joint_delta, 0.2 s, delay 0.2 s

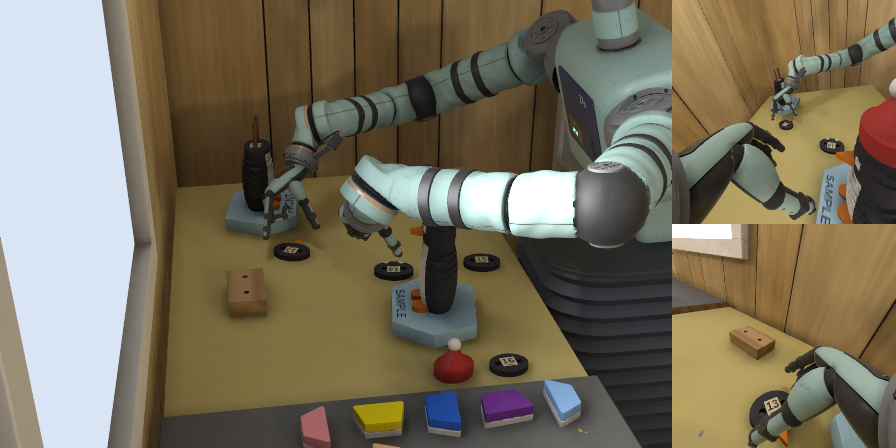R joints 61 43 -41 88 86 -59 53, 610 -60 49, -18 54 -82, 95 30 -1, 54, tips 13 -6 105, 12 85 105, 5 37 62. L joints 83 84 -71 105 151 -61 -1, 490 198 151, -38 -32 -87, -64 77 0, 44, tips 13 0 104, 13 -77 105, 5 -36 62. Torso joints 151. Base. Camera 625 1424 805, -6 -89 -45, -100 8 -2

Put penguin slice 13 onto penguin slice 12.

R487468519411634503311499t500500500i500500500m499500499 L500500500501500500500500t500499500i500500500m500500500 B500500500
